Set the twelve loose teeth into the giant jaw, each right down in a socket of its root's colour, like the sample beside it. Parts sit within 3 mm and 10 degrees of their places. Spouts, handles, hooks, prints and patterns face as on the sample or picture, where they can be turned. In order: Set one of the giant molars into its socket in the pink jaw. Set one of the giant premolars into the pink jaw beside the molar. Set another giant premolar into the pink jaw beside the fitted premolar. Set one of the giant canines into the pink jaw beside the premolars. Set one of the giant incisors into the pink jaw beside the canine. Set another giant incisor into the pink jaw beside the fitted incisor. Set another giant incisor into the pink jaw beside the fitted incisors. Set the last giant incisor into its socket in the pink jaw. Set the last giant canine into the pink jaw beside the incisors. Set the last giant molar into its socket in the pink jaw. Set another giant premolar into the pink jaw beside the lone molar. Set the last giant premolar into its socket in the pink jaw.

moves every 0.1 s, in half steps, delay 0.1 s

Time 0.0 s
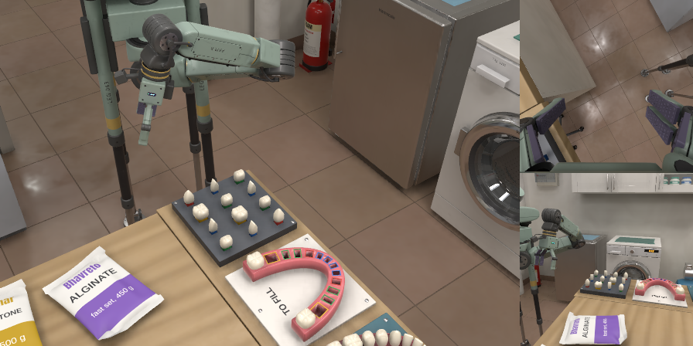C542 R430718529474596490490507599120e509703583

hold
B500501499
B501504498
B502509495
B504515492
B505519490
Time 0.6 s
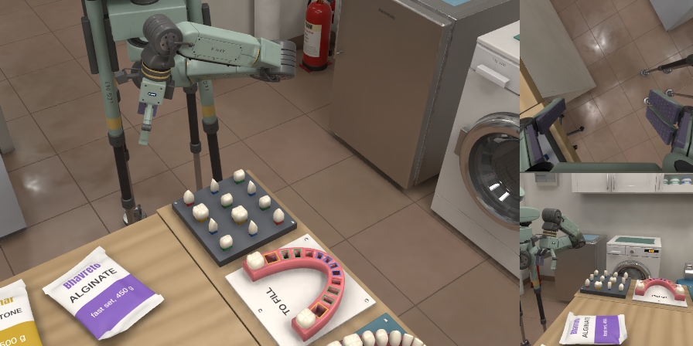C542 R431718529474596490491507599120e510703583

B506523488
B507527485
B508531482
B509534481
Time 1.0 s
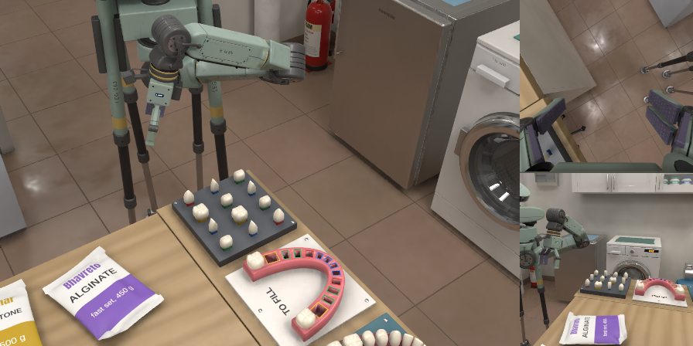C542 R436718529474596491494507600120e517703579

B510537480
B510541478
B511543477
B511543476
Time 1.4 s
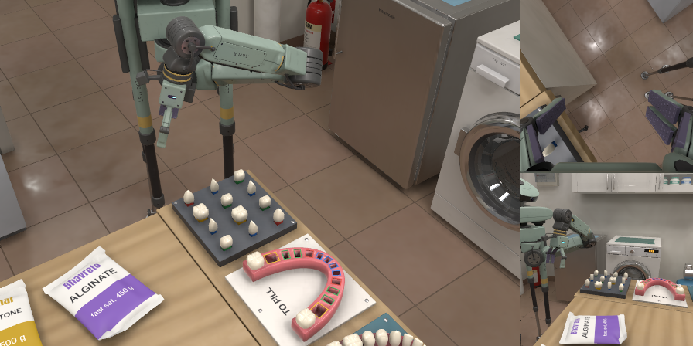C542 R444718528473596493500507600120e528703573

B512544476
B512545475
B513546474
B512546475
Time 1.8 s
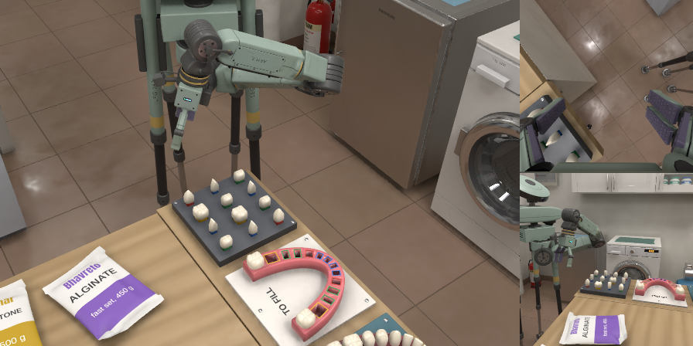C542 R453718526473596495507507599120e540703565

B512544476
B511544476
B511542477
B510540478
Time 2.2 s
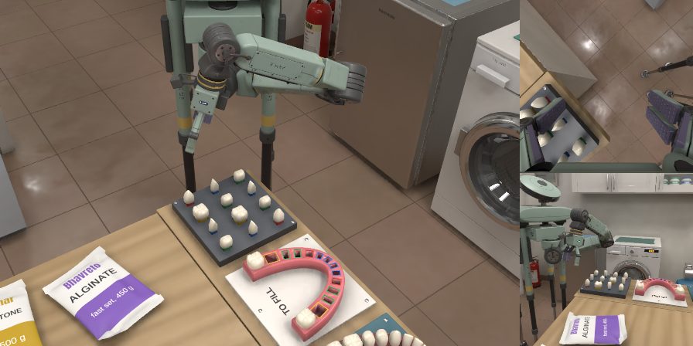C542 R463718523472596497514507599120e552703556

B510536480
B509533482
B508530483
B506526486
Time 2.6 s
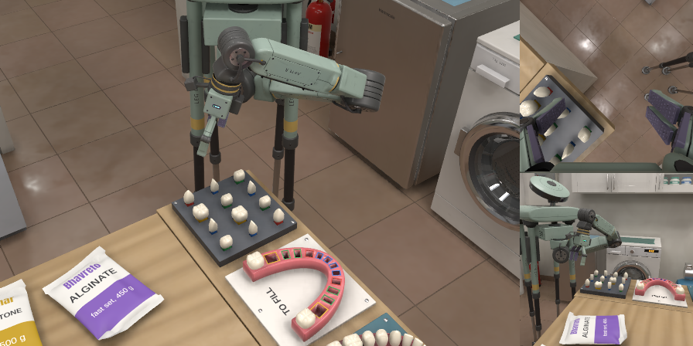C542 R470718520472596498520507598120e562703548

B505521488
B504517491
B503513493
B502508495
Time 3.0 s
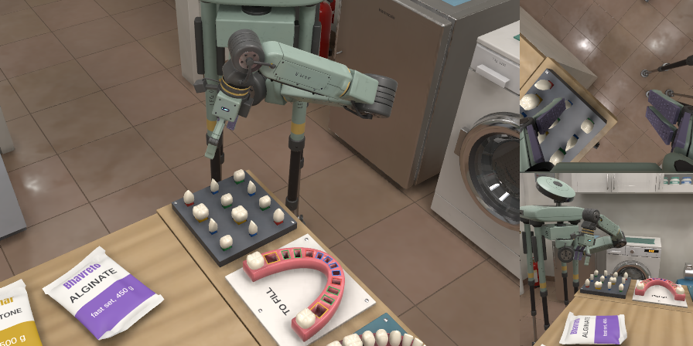C542 R475718518472596499523507597120e567703543

hold
hold
hold
hold
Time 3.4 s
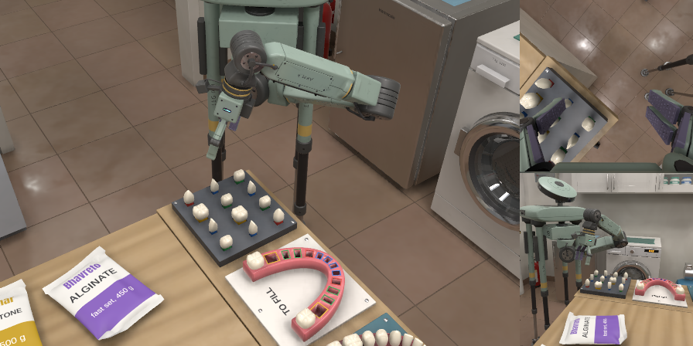C542 R475718518472596500524507597120e568703542

hold
hold
R502492486500496500500
R507484473502490502500
R508480465501478506500
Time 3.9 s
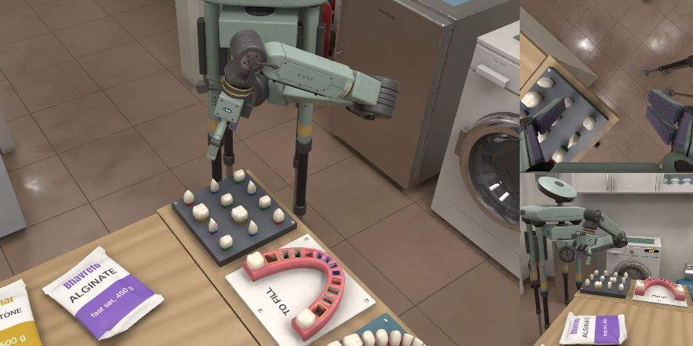C542 R476717516472596499522507597120e568703542

R508482467501468508500
R507482471501462508500
R505484474503462509500
R504488476501462508500
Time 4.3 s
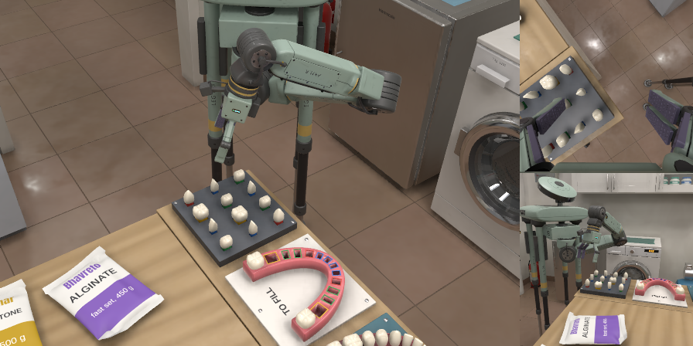C542 R477713510468594493499507600120e569700545

R504490478501462508500
R503490482498462510500
R505488483498462510500
R505488483496462509500
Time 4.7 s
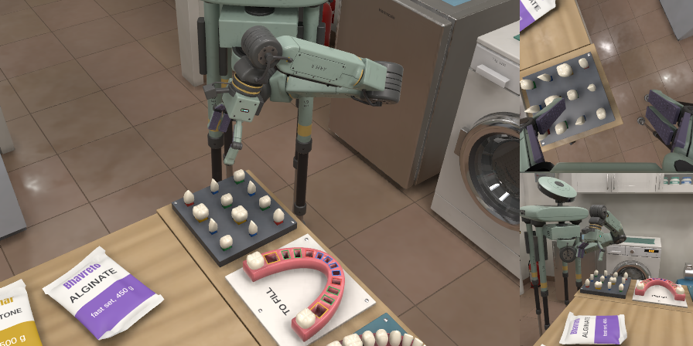C542 R478711505465592484472506596120e571697549

R504488480497462508500
R504490480497464508500
R505490481497464508500
R505490481496462509500
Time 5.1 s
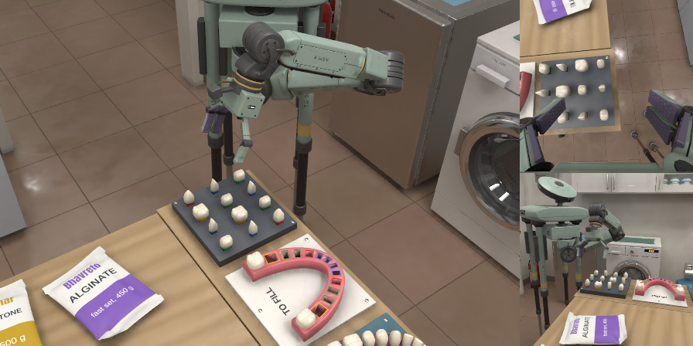C542 R479709501465590473447505585120e572693555

R503488482494462509500
R505490483495464507500
R505490481495464507500e498482514
R505490481495462507500e497496495
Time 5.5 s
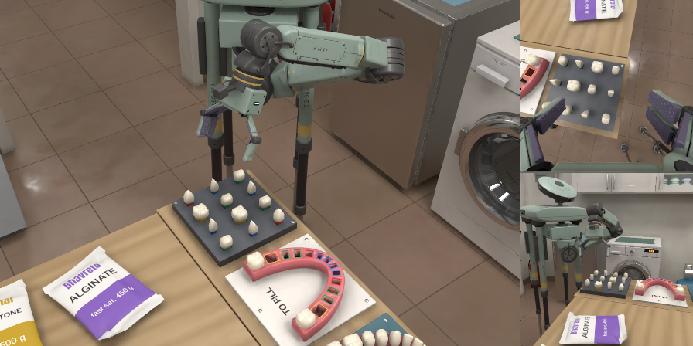C542 R480706497469587461426504567120e573688560

R505488481493462507500e493502484
R505488481493462505500e491502480
R505488481491464504500e487498479
R505490483491462504500e487496479
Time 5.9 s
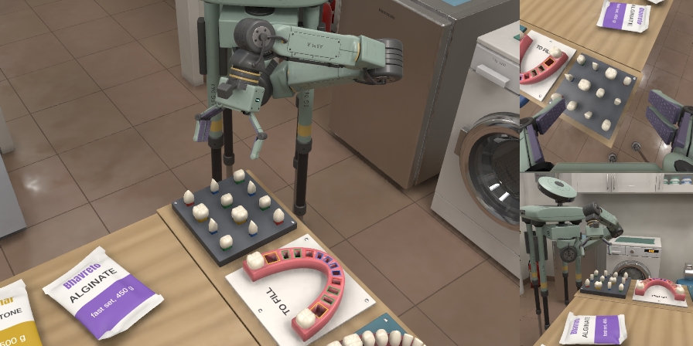C542 R481704493477584450411503545120e572688558

R505490483491462504500e484494477
R505490481491462503500e480490474
R505488481491464503500e477478482
R505490483491462503500e477476484
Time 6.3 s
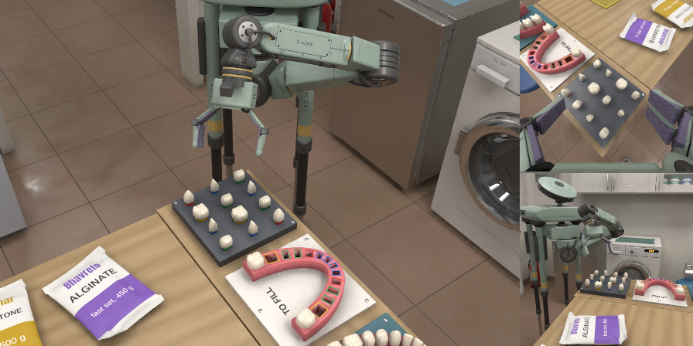C542 R482702490490580441402502519120e568687554

R505490483491462503500e474478477
R505490483492464501500e471472483
R507488481490462500500e469462490
R507488481490462498500e466468484
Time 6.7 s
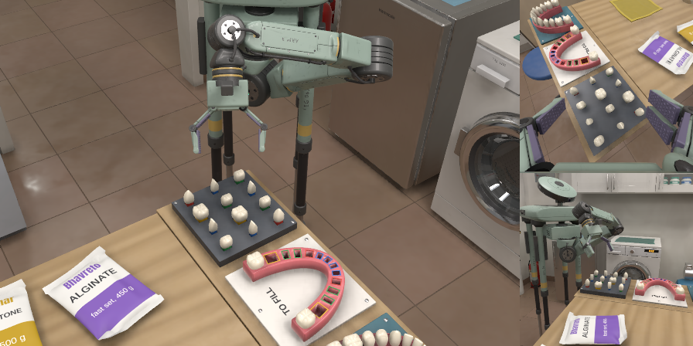C542 R483700486506576435400501492120e563682550

R508486479490464498500e462478473
R509486475492464499500e461474477
R509482473492464499500e458466484
R510476465492470499500e461478477
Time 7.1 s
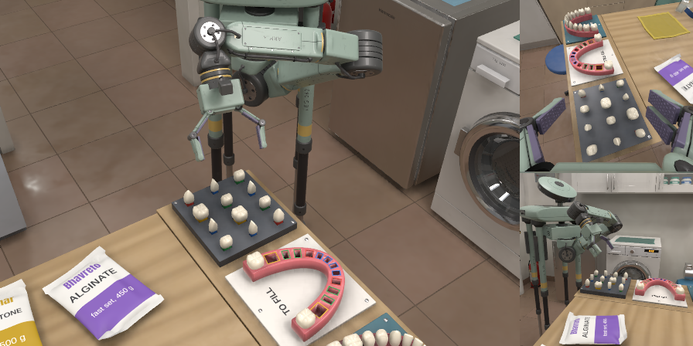C542 R485697481524572435406500466120e556676546

R512474457494478497500e467498468
R511480461496486499500e478504474
R507488475e490502488
R502492488
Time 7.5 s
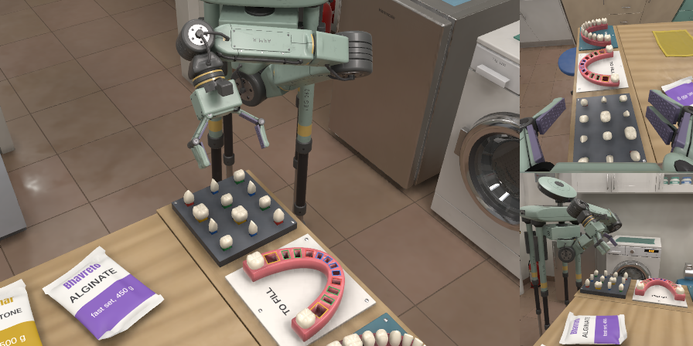C542 R487692473534570437412500452120e549674541

hold
hold
hold
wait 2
R500502500e502496498
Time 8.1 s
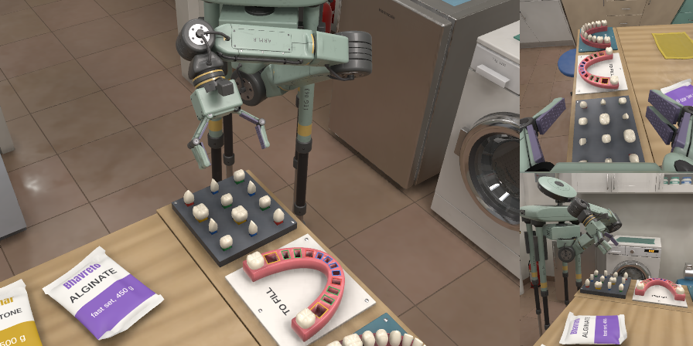C542 R487692473534569436412500453120e549673540

Re505488497
Re505482497
Re507478495
Re507478495
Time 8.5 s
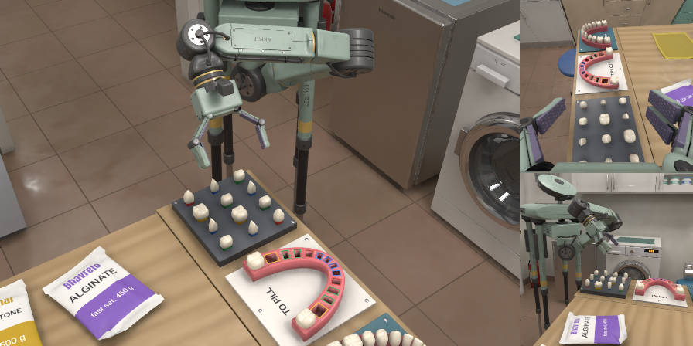C542 R487692473534569436412500453120e550671540

Re507476495
Re505478495
R500498500e505478495
Re503482496
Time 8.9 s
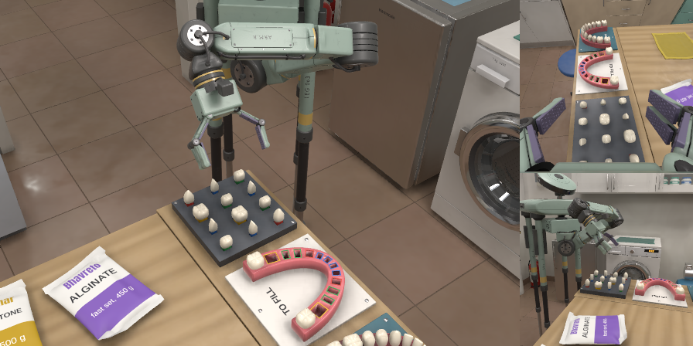C542 R487692472534569436412500453120e551667539

hold
hold
hold
hold
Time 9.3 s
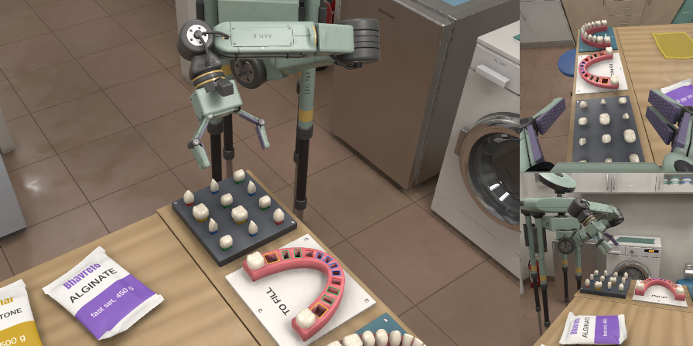C542 R487692472534569436412500453120e552664538

hold
hold
R500514502500500500460
R500534502500498498460
R502564502498494498460
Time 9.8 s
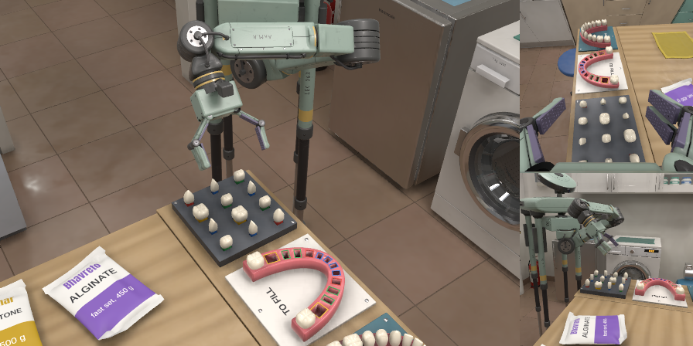C542 R487694473534569436412500453118e552665538

R501588504498490498460
R501604506496488497460
R501602504496488497460
R502592502498492500460
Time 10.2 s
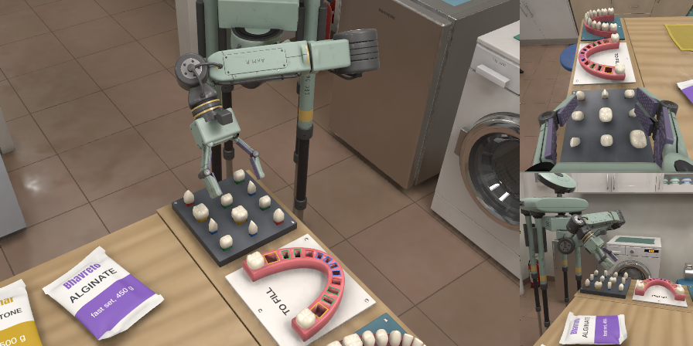C542 R488712474540567438416501446087e551668535

R502572502500496500461
R500550502
R498530502
R500514500
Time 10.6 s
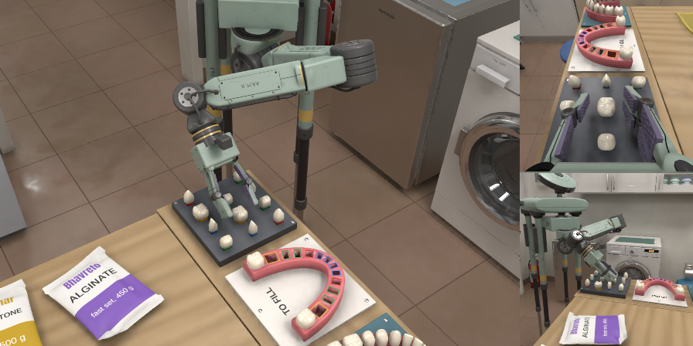C542 R488726474542566438417501444050e550673531

hold
hold
hold
R500500500500500500460
R500500500500500500460
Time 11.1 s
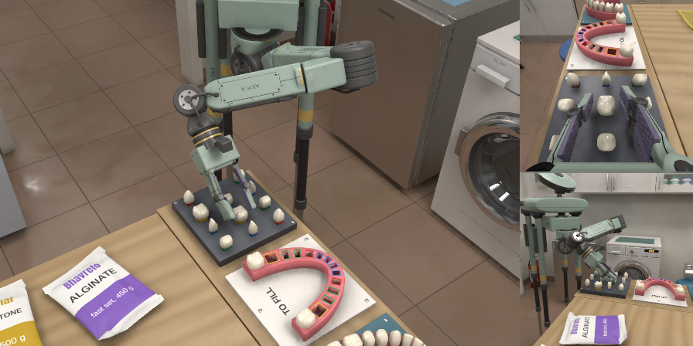C542 R488727474542567439417501444043e550674530

R500500500500500500460
R500500500500500500460
hold
hold
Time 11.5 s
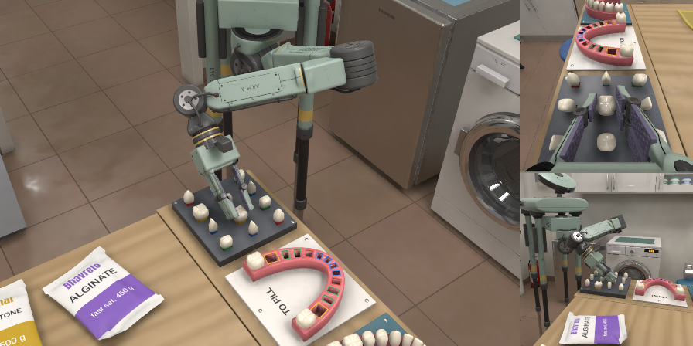C542 R488727474542567439417501444030e550674530

hold
hold
R500492500
R500478500
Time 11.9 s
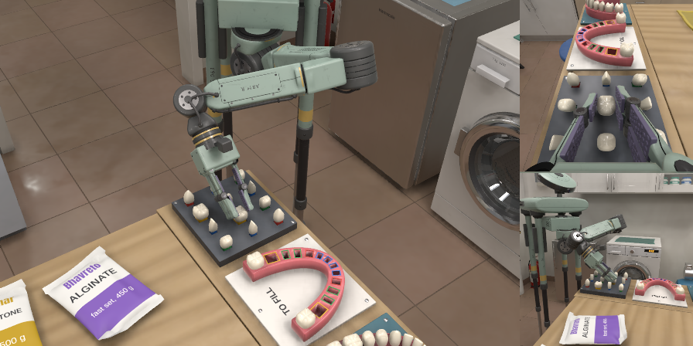C542 R488727474542567439417501444029e550674530

R503456494500504500500
R508432487500508500500
R517426475500518500500
R528438458500528500500
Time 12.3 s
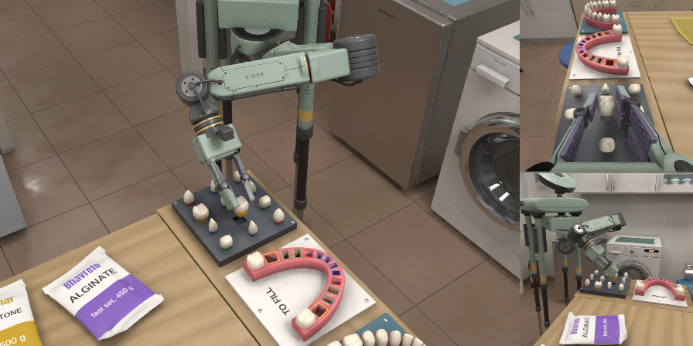C542 R489716472539567437415501447029e551671533

R534462445500536500500
R539480440500538500500
R540490438498540500500
R540496438498540500500
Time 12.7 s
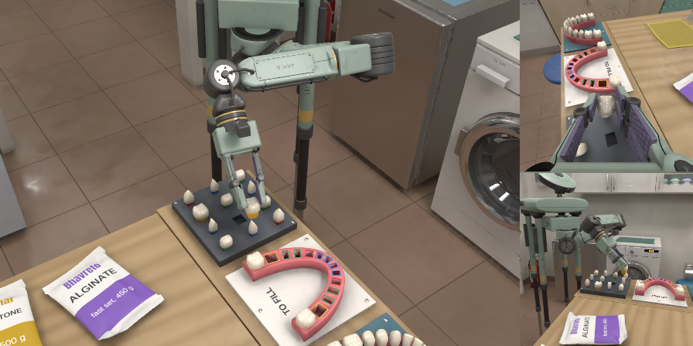C542 R496709461523567430405501470029e561674542

R540498438498540500500
R540500438498540502500
R540502438500540502500
R539502440500538500500
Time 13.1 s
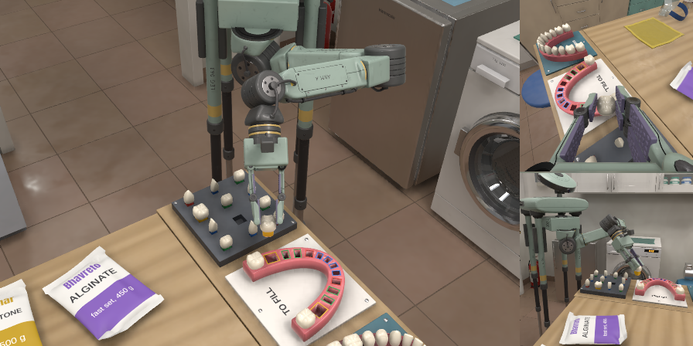C542 R504708448502567426400500498029e571685549

R539502440500538500500
R539502442498538500500
R539500440498540500500
R537500440498538500500
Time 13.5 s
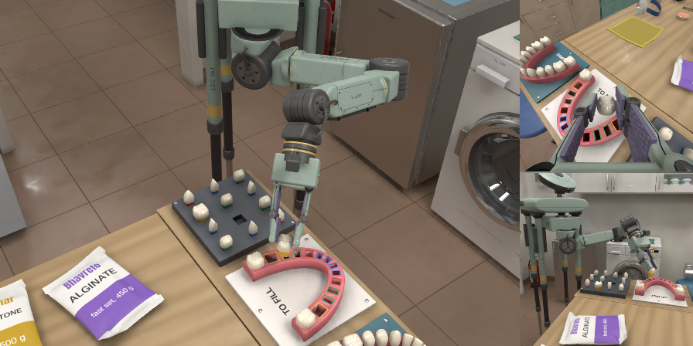C542 R512709436482567428403500525029e574695549

R537500440500538500500
R539500440500538498500
R542502438498540498500
R542506434498538498500
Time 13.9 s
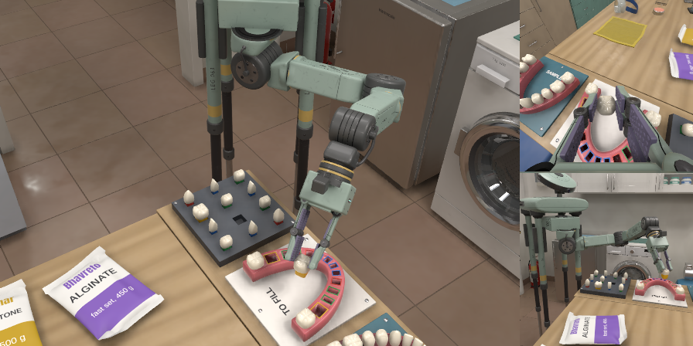C542 R520708423463567436414500551029e571702543

R537520444498532500500
R528538458498522500500
R516546477498512500500
R508534489
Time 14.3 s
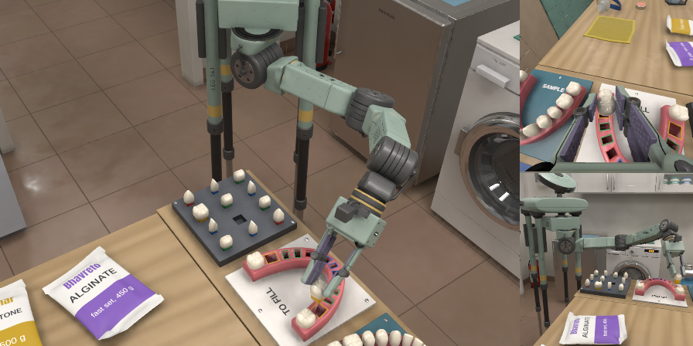C542 R527714413450567445426500567029e563705531

R502518498
hold
R500502500
hold
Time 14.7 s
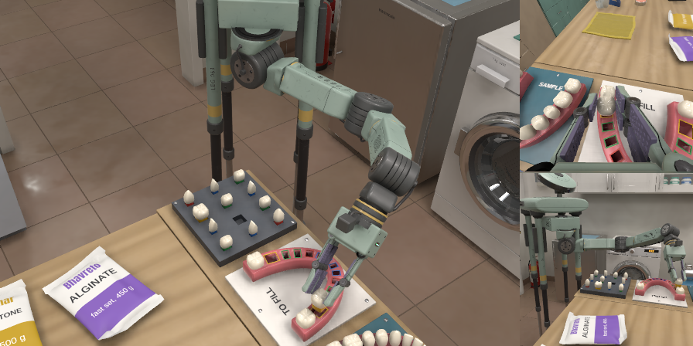C542 R527718412450566445427501568029e562708531

hold
R500504500500498498500
R500512500
R500518500
R502524500
